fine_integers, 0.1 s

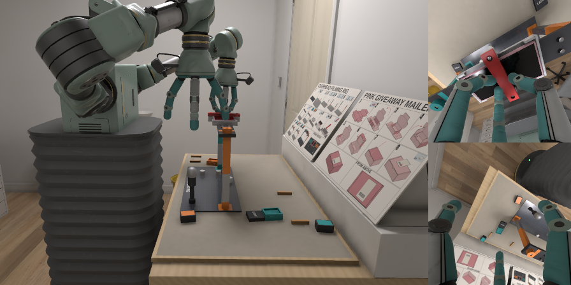R 354 -359 335, 0 0 -100, -1 100 0, 142, tips 0 -80 147, 70 40 147, -70 40 147. L 429 10 292, -6 -3 -100, 5 -100 2, 20, tips 0 25 146, 14 -7 145, -11 -8 146. Base. Camera 391 -1045 455, 1 97 -25, 100 -1 1
35441,-35932,33547,-231,31413,-49,14210,0,-8006,14676,6961,4043,14660,-6992,4041,14656,42946,982,29239,31143,844,-974,2035,0,2523,14602,1362,-749,14459,-1099,-826,14575,0,0,0

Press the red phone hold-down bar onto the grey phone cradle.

35444,-35919,33547,-232,31412,-65,14210,0,-8006,14673,7025,4050,14659,-7008,4037,14664,42947,1008,29131,31149,839,-996,2090,0,2623,14602,1462,-849,14459,-1199,-926,14575,-3,-2,-2
